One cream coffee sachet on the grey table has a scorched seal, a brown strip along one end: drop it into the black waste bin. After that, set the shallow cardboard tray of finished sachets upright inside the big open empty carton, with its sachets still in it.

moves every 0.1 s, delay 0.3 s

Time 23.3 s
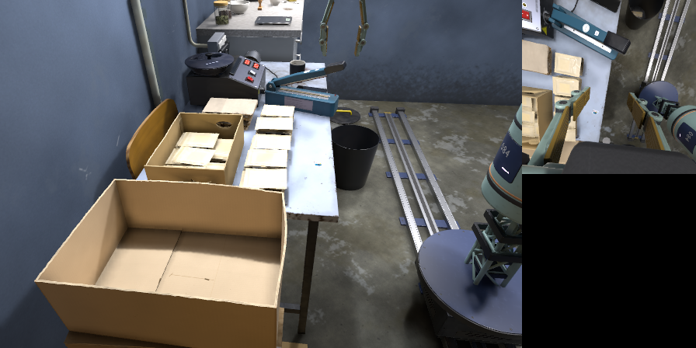C537 R561591540501600501600499491092e633425500

R457511467
R458511467499500502495
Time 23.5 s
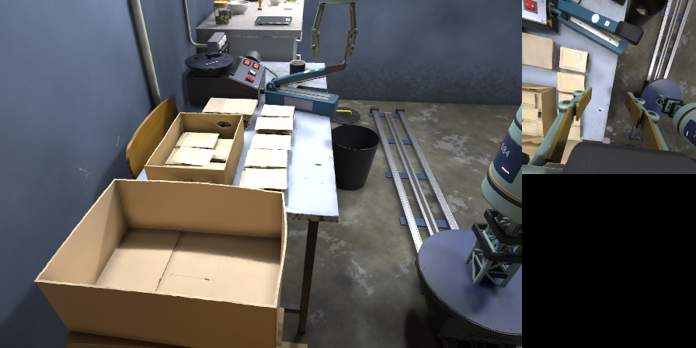C537 R552594533501600501600499491086e627428497

R458510467
R458510467499500502495
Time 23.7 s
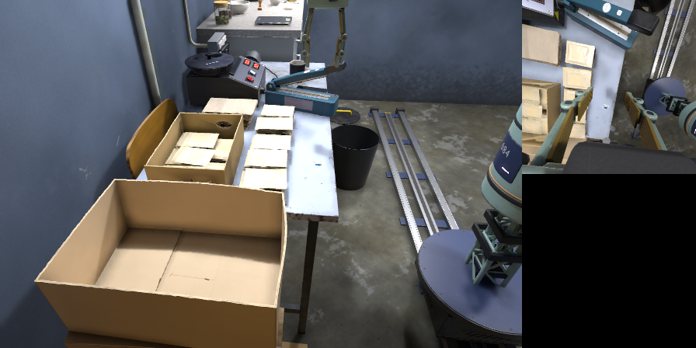C537 R546595528502600501600498491081e624429495

R457510467
R457511468499499502494
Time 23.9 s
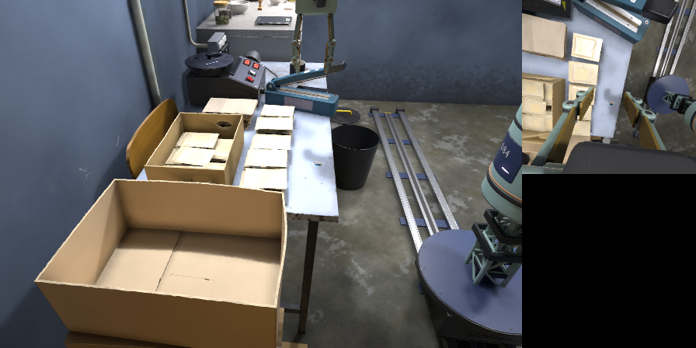C537 R535598519502600501600498491076e615435491

R458511468
R458511468499500502495
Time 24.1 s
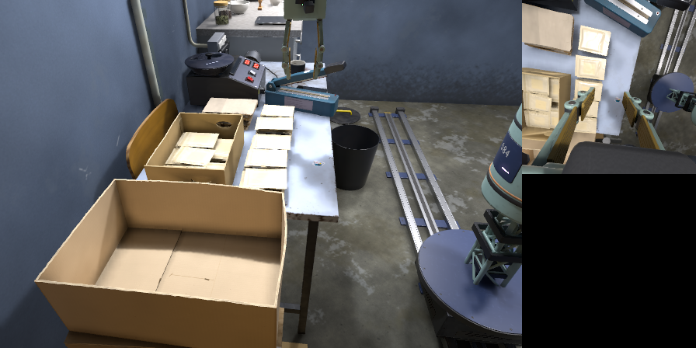C537 R526600512502600501600498491071e608439487

R458510467
R457511467499500503494
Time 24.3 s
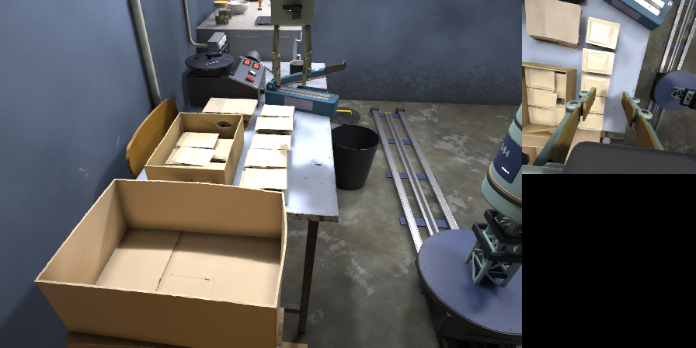C537 R517602505502600501600498492066e602444484

R457511467
R458512468499500502495
